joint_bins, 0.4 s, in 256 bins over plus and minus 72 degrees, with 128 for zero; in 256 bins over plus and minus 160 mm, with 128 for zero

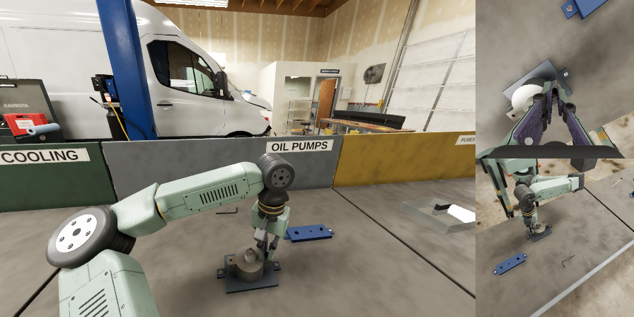R joints -40 106 64 122 62 102 129, 547 -152 70, 0 0 -100, -61 -79 0, 8. Torso joints 576. Base. Camera 248 -16 465, 92 -16 -35, -17 -98 0

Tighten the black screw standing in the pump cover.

131 122 125 127 131 135 182 0 127 128 128 128
